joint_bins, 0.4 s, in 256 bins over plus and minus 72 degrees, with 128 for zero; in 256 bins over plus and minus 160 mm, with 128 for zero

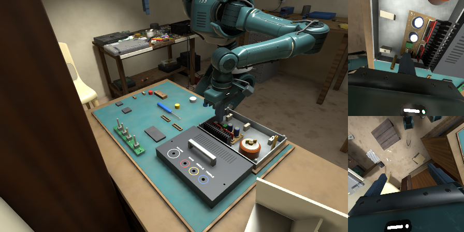R joints 139 52 -109 114 -55 97 -121, 357 -215 307, 0 0 -100, 0 100 0, 110. L joints 103 116 -109 114 -98 87 114, 236 539 51, 0 0 -100, 91 42 0, 0. Torso joints 358. Base. Camera 501 1058 477, -16 -80 -58, -97 24 -6

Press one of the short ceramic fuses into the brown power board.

128 128 128 128 128 128 128 255 127 128 127 126 128 126 126 0 128 128 128 128
